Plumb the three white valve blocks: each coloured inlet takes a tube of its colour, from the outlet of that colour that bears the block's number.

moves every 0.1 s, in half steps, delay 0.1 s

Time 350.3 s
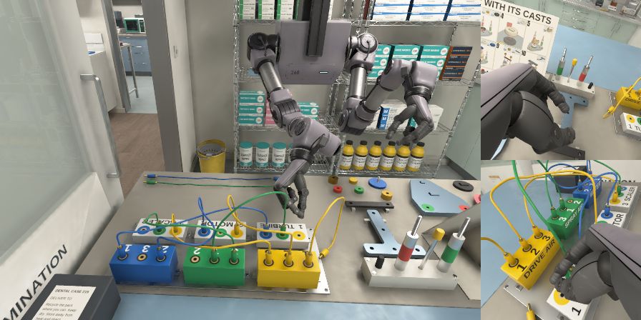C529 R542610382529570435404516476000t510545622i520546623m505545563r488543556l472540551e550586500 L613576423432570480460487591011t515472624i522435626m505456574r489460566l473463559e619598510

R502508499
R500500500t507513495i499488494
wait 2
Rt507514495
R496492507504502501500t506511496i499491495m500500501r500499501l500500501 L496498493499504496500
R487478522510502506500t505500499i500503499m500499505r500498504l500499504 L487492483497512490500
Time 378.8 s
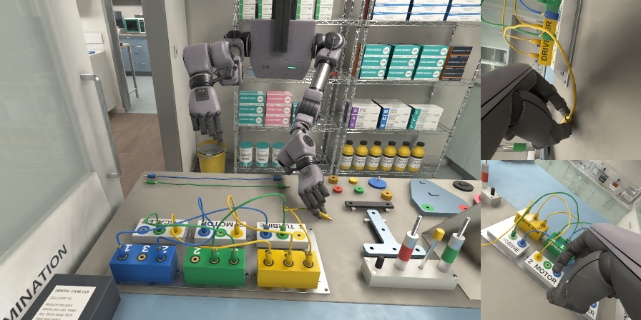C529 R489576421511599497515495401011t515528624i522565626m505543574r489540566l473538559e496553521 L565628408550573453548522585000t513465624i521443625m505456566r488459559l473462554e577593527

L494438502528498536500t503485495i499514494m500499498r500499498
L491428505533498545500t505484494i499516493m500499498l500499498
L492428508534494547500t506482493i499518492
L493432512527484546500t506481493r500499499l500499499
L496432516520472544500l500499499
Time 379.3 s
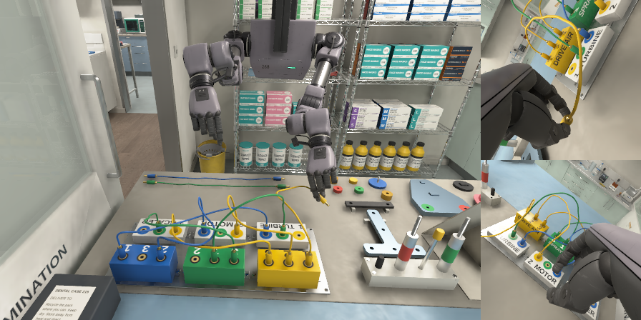C529 R489576421511599497515495401011t515528624i522565626m505543574r489540566l473538559e496553521 L563613410522594474538516591000t512464624i521444625m505455563r488458557l472461551e576588522

L500436516514462542500t506484495i499516493
L503442518508456537500t506486496i499514494
L505448517505454534500t505488496i499512495
L505448519505452532500t504491498i499508497
L505448519504450530500t504489497i499510496
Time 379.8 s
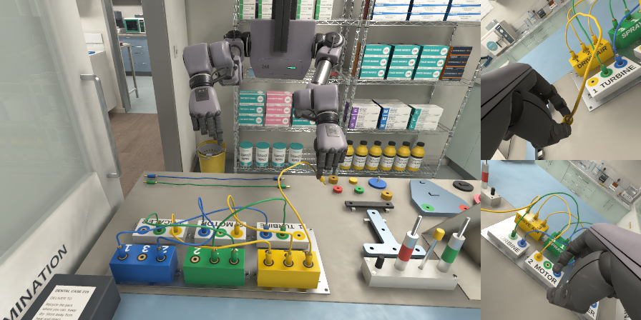C529 R489576421511599497515495401011t515528624i522565626m505543574r489540566l473538559e496553521 L562598415494599485498515599000t512464624i521444625m505455563r488457556l472460551e576585520

R500502500 L505448519504450528500t504490497i499510496
L505448519502450531500t504488496i499512495
L505448519502450531500t505486495i499513494
L505450519504452530500t505484495i499515494
L505450517504454528500t505482494i499517493
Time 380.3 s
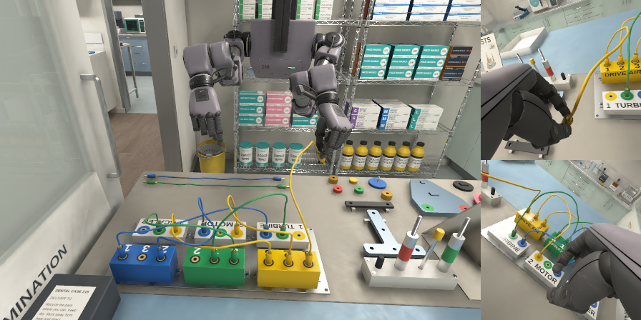C529 R489576421511599497515495401011t515528624i522565626m505543574r489540566l473538559e496553521 L563584420475595480453507588000t513464624i521444625m505455563r488457556l472460551e572583521

L502460516502462524500t505480493i498519492
L501470512503472518500t505484494i499517493
R498500501 L502484506503484510500t504490497i499511496
Lt504492498i499509497
hold
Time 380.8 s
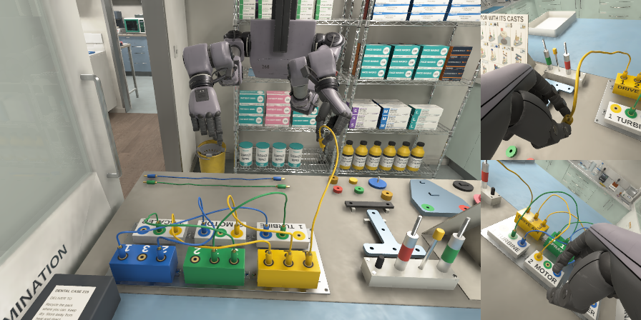C529 R489576421511599497515495401011t515528624i522565626m505543574r489540566l473538559e496553521 L563576423466590474432496573000t513464624i521443625m505455563r488457556l472460551e570580520

L500502500500500500500
hold
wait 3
R502500499 L502500499
hold
hold
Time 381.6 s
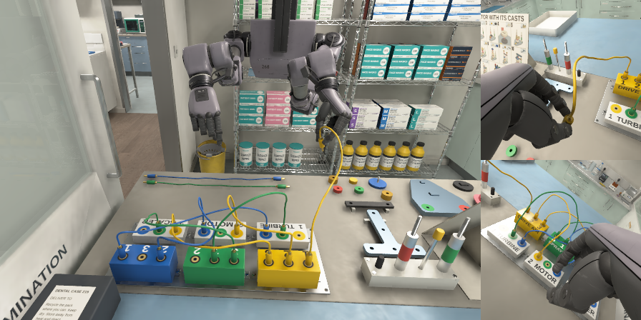C529 R489576421511599497515495401011t515528624i522565626m505543574r489540566l473538559e496553521 L563576423466590474432496573001t513465624i521443626m505455563r488457556l472460551e570580520

hold
B501500500
B509497499
R499500498 B524493497
B540487496
B549484495
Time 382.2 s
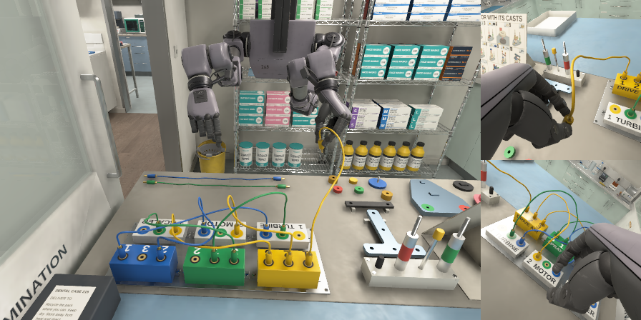C529 R489577420511599497515495401011t515528624i522565626m505543574r489540566l473538559e494553518 L562577422466590474432496573001t513465624i521443626m505455563r488457556l472460551e568580516

B550483495
B543486495
B529490496
B513496498
hold
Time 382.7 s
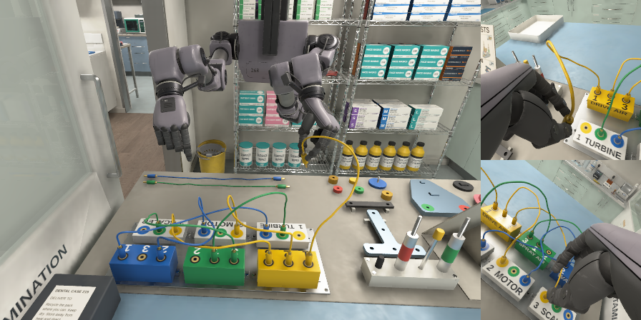C529 R473576399511599496513495401011t515528624i522565626m505543574r489540566l473538559e481552499 L546576400465590474433496574001t513465624i521443626m505455563r488457556l472460551e554579496

hold
hold
hold
hold
hold
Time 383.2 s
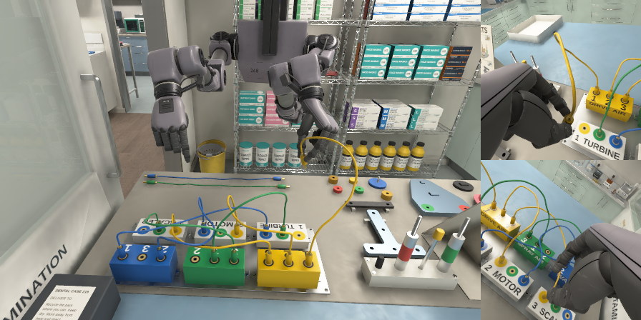C529 R472576399511599497513495401011t515528624i522565626m505543574r489540566l473538559e481552499 L546576399465590474433496574001t513465624i521443626m505455563r488457556l472460551e554580496

hold
R502504506500504500500 L499506490497492505500
R504512514500506500500 L498514478492482510500
R506522523500510500500 L499526465488470516500
R506526529500514500500 L497536457485462521500
